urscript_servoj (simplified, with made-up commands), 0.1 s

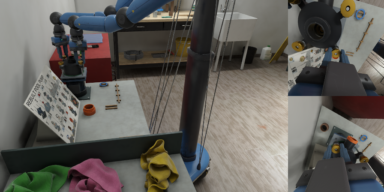R joints 6 43 50 0 -93 51, 670 -277 251, 0 0 -100, -84 -54 0, 27. L joints -38 49 39 0 -87 -54, 565 -159 250, 0 0 -100, -100 3 0, 28. Torso joints 833. Base. Camera 483 1106 724, -20 -84 -50, -97 23 1
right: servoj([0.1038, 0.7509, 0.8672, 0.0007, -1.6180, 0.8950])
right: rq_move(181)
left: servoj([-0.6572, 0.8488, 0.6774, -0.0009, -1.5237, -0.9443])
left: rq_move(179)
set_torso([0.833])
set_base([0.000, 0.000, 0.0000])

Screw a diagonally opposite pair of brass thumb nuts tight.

right: servoj([0.1042, 0.7519, 0.8667, 0.0009, -1.6183, 1.4006])
right: rq_move(216)
left: servoj([-0.6553, 0.8484, 0.6796, 0.0002, -1.5257, -1.4523])
left: rq_move(215)
